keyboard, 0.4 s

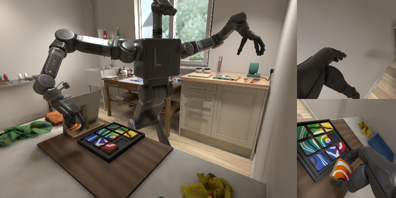R -342 334 628, -1 100 0, 97 1 -24, 52, tips 15 13 125, 23 80 125, 7 80 125, -10 41 57, -22 42 52. L 587 39 943, 0 100 -1, -49 1 87, 96, tips 15 12 123, 21 -106 124, 4 -106 125, -13 -107 122, -28 -104 102. Base. Camera 470, -1 31 95, 100 2 0

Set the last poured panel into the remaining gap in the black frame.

R> d88 f8 w6 e10 x15 little -1 1 -1
